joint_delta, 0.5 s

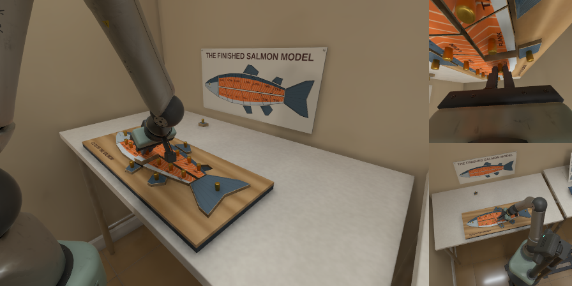R joints 57 18 24 137 69 41 39, 430 -80 884, 50 51 -70, -72 70 0, 12. Torso joints 444. Base. Camera -146 -339 1172, 91 7 -42, 7 -100 -2

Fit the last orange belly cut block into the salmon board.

R499518500502514488476488 B500500500
